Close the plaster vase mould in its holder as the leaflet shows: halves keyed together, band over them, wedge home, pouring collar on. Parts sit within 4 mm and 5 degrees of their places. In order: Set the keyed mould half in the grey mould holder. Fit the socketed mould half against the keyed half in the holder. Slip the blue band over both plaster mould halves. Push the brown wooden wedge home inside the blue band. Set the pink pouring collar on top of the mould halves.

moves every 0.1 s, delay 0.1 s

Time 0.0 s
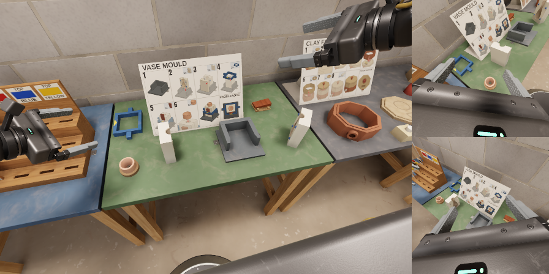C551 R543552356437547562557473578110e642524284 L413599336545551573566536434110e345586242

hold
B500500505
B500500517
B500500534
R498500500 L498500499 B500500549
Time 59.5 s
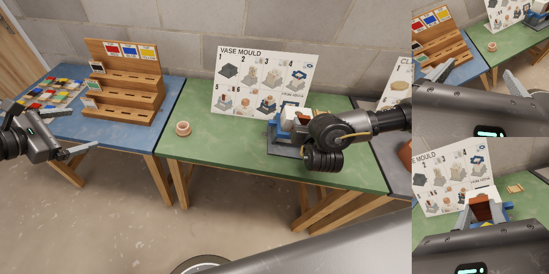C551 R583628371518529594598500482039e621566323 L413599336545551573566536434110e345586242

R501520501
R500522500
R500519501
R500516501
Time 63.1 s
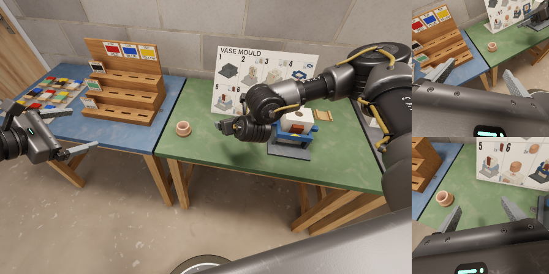C551 R512634378479565573595497530090e581562345 L413599336545551573566536434110e345586242

R446506513495492500500e464502506
R447507513495492499500e461501505
R448508513496493499500e460504504
R450511512496493500500e463507502
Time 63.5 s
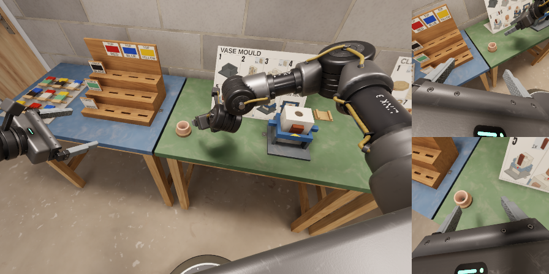C551 R490637383472570566591498541090e565563347 L413599336545551573566536434110e345586242

R458513510496494500500e468507501
R470512508497495500500
R483510504499497500500
R494505502
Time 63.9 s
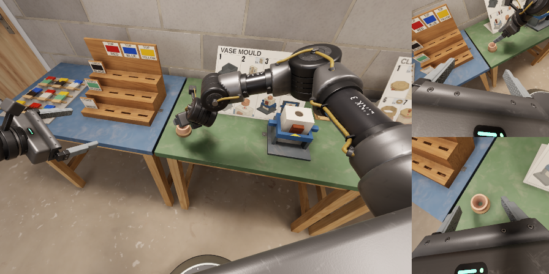C551 R474642387468573560588500548090e555565347 L413599336545551573566536434110e345586242

hold
hold
hold
hold
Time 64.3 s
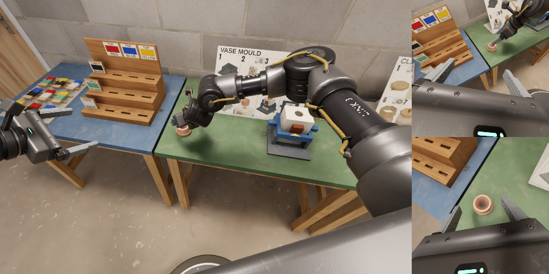C551 R473642387467573560588500548090e555566347 L413599336545551573566536434110e345586242

hold
R499507502
R497516505
R495525509499500500500
R494530511499499500480
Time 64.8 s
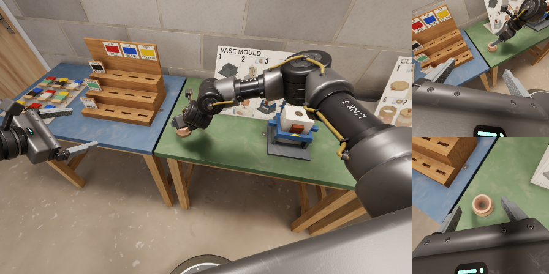C551 R472648389467573560588500548090e553569347 L413599336545551573566536434110e345586242

R495530510
R496526509
R496520507
R497514505
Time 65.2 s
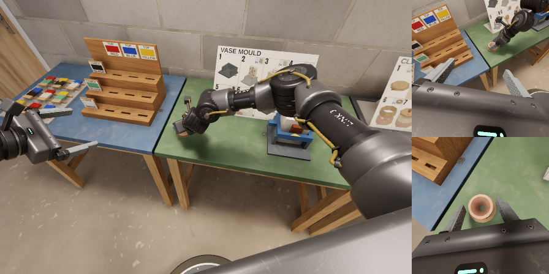C551 R470659393467574559587500549070e549576345 L413599336545551573566536434110e345586242

R498508502
hold
hold
R501499500500500500460
R501500500500500500460
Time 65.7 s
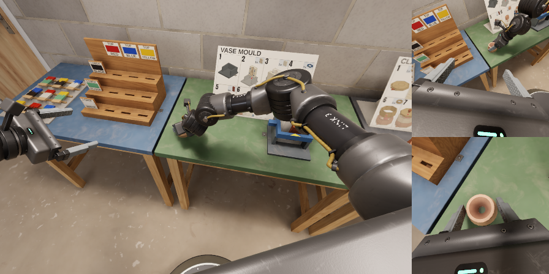C551 R469661394467573559587500549070e548578344 L413599336545551573566536434110e345586242

R500500500500500500460
R500500500500500500460
R500500500500500500490
R500500500500500500490
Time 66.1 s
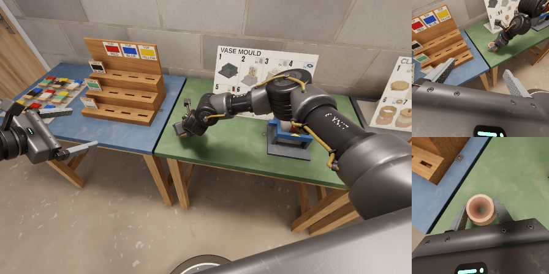C551 R469661394467573559587500549055e548578344 L413599336545551573566536434110e345586242

R500499500500500500490
R500494500
R500487500
R500478500
R500473500
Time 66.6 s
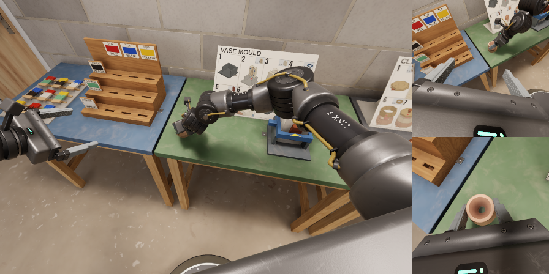C551 R469656394467573559587500549055e549575345 L413599336545551573566536434110e345586242

R500473500
R500477500
R500486500
hold
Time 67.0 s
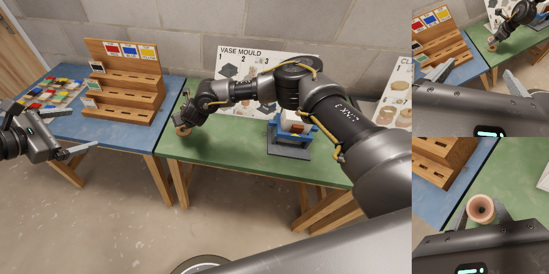C551 R469647394467573559587500549055e551570346 L413599336545551573566536434110e345586242

hold
hold
R512496499500501500500e508494501
R525492498500502500500e520489502
R540486497499503500500
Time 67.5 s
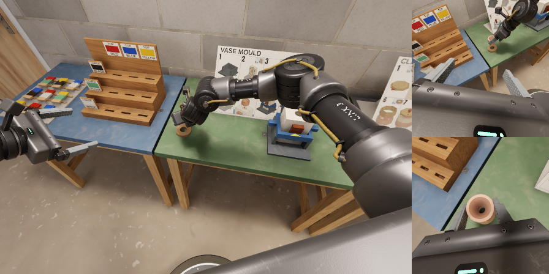C551 R472646393467573560588500548055e555567347 L413599336545551573566536434110e345586242

R550483496498503500500
R555482496498504499500
R556482497498504499500
R556483497498504499500
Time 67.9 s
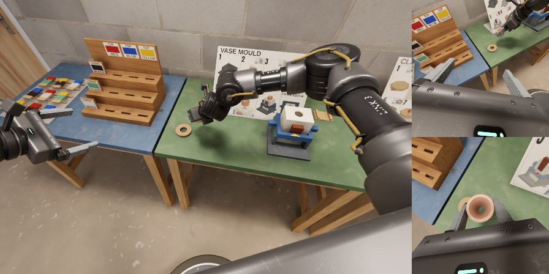C551 R492640392471575560590500544055e573562346 L413599336545551573566536434110e345586242

R557483496498503499500
R558484496498504499500e549484487
R558484496498504499500e548485484
R558485496498504499500e547485480
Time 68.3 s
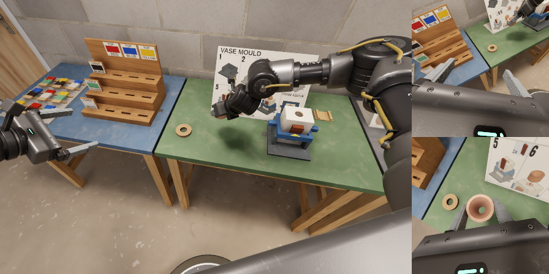C551 R515633391475576559592501539055e593556341 L413599336545551573566536434110e345586242

R558485496498504499500
R557486496498504500500
R558487496497504499500
R559487496497504499500
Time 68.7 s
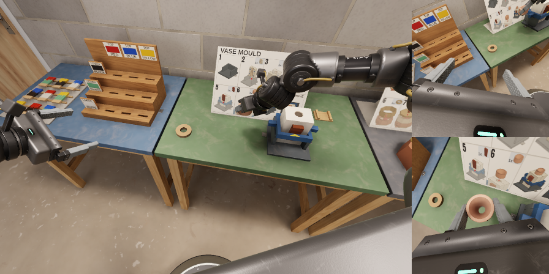C551 R539628389478578558594501534055e613552330 L413599336545551573566536434110e345586242

R558488496498504499500
R558489496498505499500
R559490496498506499500
R558492496497506499500
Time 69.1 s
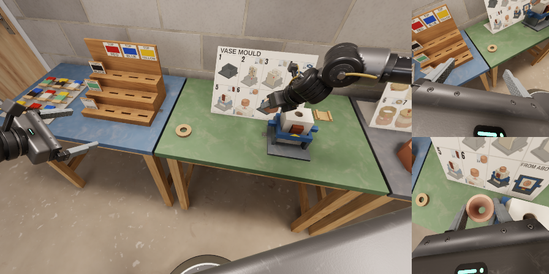C551 R563623388483581557596501528055e628551317 L413599336545551573566536434110e345586242

R554496496497507499500e522497473
R543500496496507499500
R531504497497507498500
R516504499498505499500
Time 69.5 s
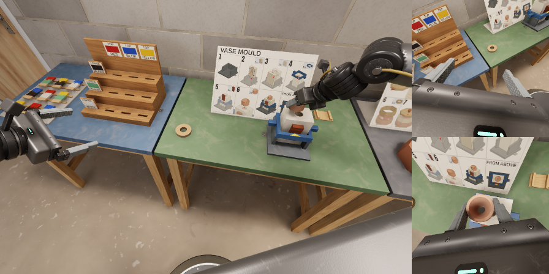C551 R582621386489583554598501519055e635550308 L413599336545551573566536434110e345586242

R505502500499502499500
hold
hold
hold
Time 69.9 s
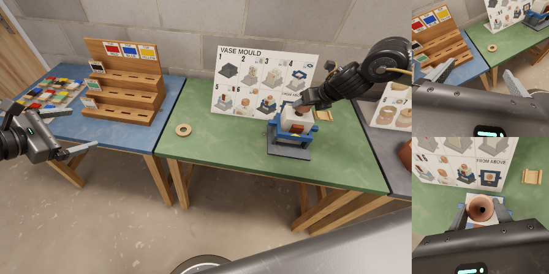C551 R585622386492584554599500516055e635550308 L413599336545551573566536434110e345586242

R500504499
R500508498
R500509498500500501500
R500506500
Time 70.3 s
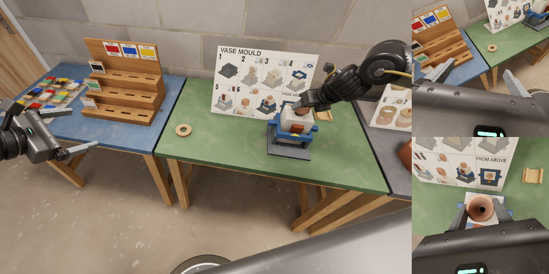C551 R585624385491584553599500516055e635551308 L413599336545551573566536434110e345586242

R500503502
R499501504
R499502503502500500500
R499503501504500500500
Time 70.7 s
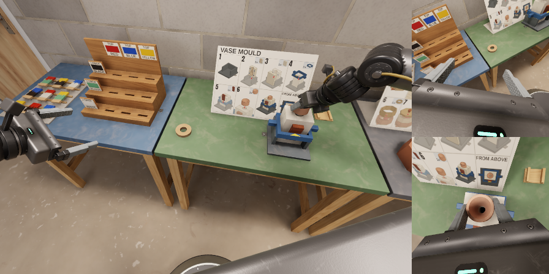C551 R585626387491584554599500516055e635552309 L413599336545551573566536434110e345586242

R500504498509500501500
R501504497512500502500
R501505497511500502500
R500503498507500502500
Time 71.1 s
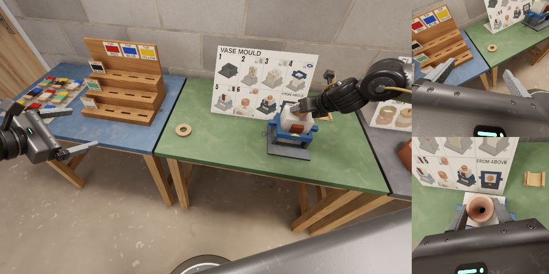C551 R585627386490575565599500516055e639555303 L413599336545551573566536434110e345586242

hold
R499500499501500500500
hold
hold
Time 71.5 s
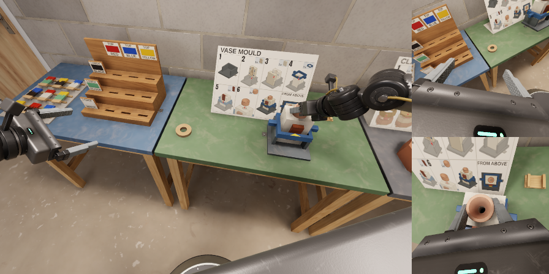C551 R585628385489573567599500516055e640556302 L413599336545551573566536434110e345586242

hold
R501500500500500500517
hold
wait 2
R500500500
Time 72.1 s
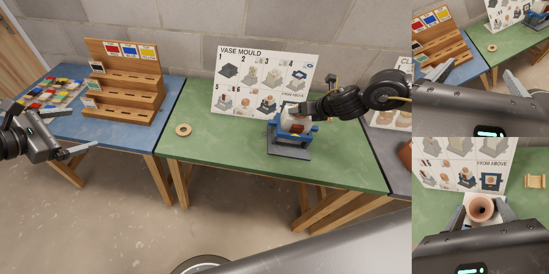C551 R585628385489573567599500516072e640556301 L413599336545551573566536434110e345586242

hold
R500495496500500500514
R501487490
R504477482
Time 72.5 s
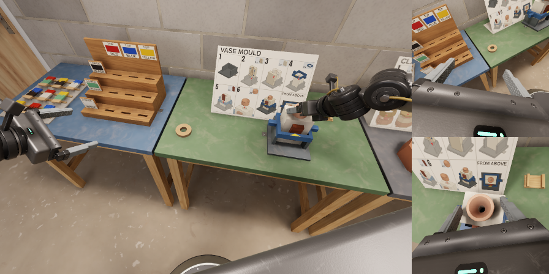C551 R585625384489573567599500516086e641556300 L413599336545551573566536434110e345586242

R506469476500499500500
R513463479500496500524
R523462489499491500500
R532464499499488500500
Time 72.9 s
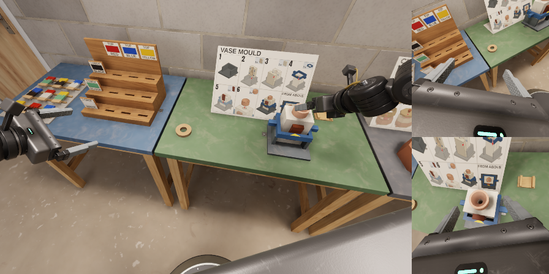C551 R591611376485573566598500522110e646555289 L413599336545551573566536434110e345586242

R536468505500486500500
R532474507500487500500
R525480506500490500500
R515487504500493500500
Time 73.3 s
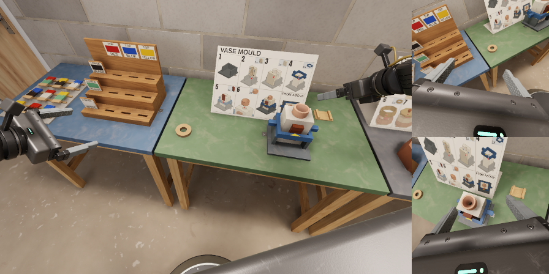C551 R603600379474573563592500538110e649555281 L413599336545551573566536434110e345586242

R506494502
hold
hold
hold
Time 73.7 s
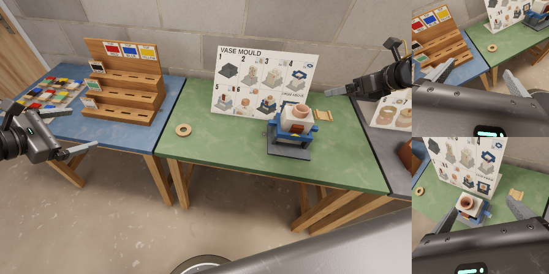C551 R605599379472573562591500541110e649555280 L413599336545551573566536434110e345586242

hold
hold
hold
hold
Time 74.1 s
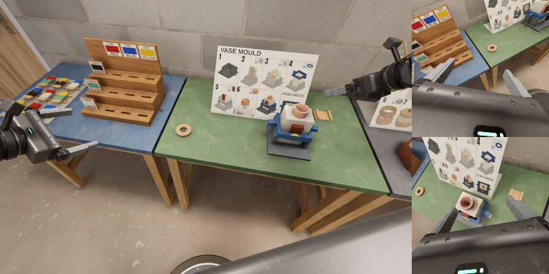C551 R605599379472573562591500541110e649555280 L413599336545551573566536434110e345586242

hold
hold
hold
hold
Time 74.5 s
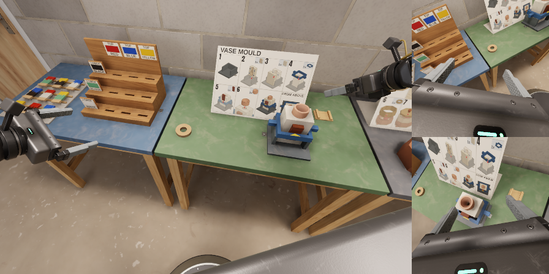C551 R605599379472573562591500541110e649555280 L413599336545551573566536434110e345586242

done
